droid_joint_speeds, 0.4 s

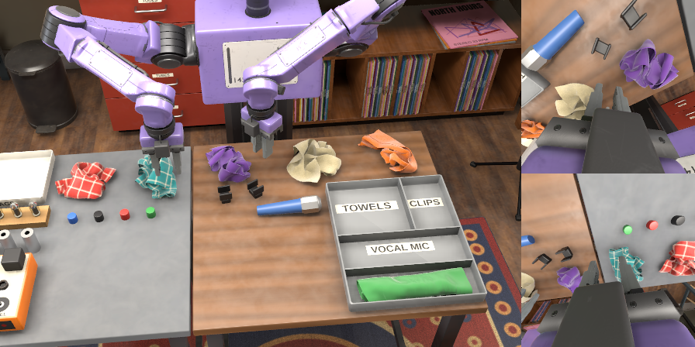R joints 148 55 42 118 -32 -97 76, 420 -249 133, 0 0 -100, 1 -100 0, 39. L joints 143 9 58 113 -22 -71 48, 344 -16 101, 1 1 -100, -72 -70 -1, 23. Torso joints 615. Base. Camera 1461 -80 1177, -69 4 -72, 8 100 -2

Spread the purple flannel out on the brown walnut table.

[0.00, -0.01, 0.00, 0.00, 0.00, 0.00, 0.00, 0.59, -0.06, -0.23, 0.08, 0.05, -0.13, 0.23, -0.01, 0.79, 0.000, 0.000, 0.000, 0.000]
